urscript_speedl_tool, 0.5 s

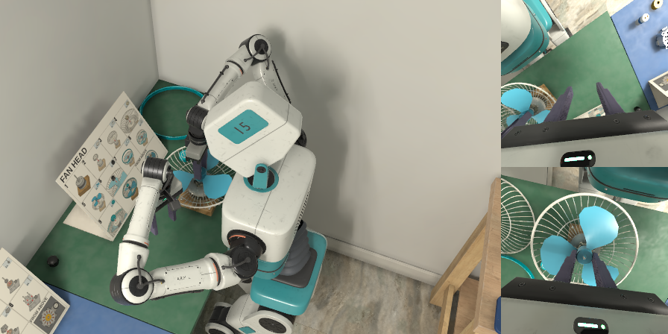R -98 1466 1122, -1 100 0, -31 0 -95, 39. L -191 1389 864, 0 100 0, -69 0 -72, 59. Base. Camera 1622, 4 79 61, 100 -5 0

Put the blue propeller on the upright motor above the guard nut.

speedl(in_tool([0.000, 0.000, 0.018, 0.00, 0.00, 0.00]), a=5) # right
rq_move(197) # right
speedl(in_tool([0.000, 0.000, 0.000, 0.00, 0.00, 0.00]), a=5) # left
rq_move(137) # left
set_base([0.000, 0.000, 0.000])
